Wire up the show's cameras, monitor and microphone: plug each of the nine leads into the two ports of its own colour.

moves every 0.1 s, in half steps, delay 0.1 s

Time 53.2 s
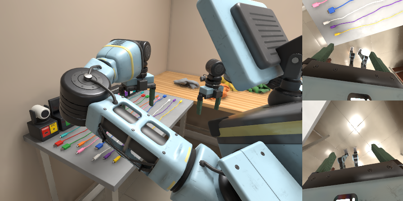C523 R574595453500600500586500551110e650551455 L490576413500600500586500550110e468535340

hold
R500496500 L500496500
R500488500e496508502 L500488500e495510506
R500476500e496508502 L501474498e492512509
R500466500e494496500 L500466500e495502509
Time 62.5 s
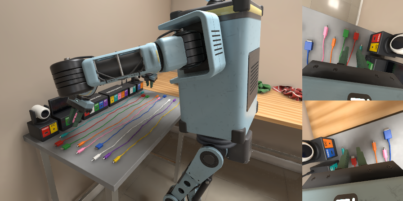C523 R501608583506589545586519452023e572544569 L415608429465589471414481548024e448535374

L500500500
hold
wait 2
R490504507 L489504505
R477508513 L477512508
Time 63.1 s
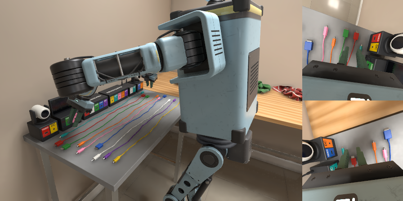C523 R501609583506589545586519452023e572544568 L414609430465589471414481548024e448535374

R463514520 L466520512
R455516526 L457524516
R452518529 L453526518
R455520526 L457526516
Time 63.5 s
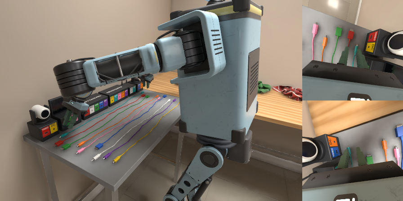C523 R492612589506589545586518452023e563546564 L406614433465589471414482548024e448538380

R468526517 L470530512
R483532510503498501500 L483534506e501510522
R495536504 L493538503
R499536503 L496536502
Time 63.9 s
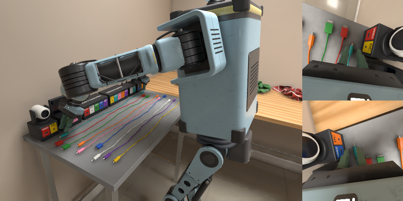C523 R487619591506589545586519452023e557548559 L401621434465589471414481548024e448541386

R501532502 L502532499
R500522500 L499522498
R499510498 L500510500
L500504500
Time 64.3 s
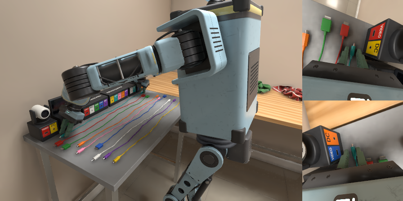C523 R487624591506589545586519453023e557551557 L401626434465589471414482548024e449543387

hold
R500500500500500500476 L500500500500500500476
hold
hold
hold
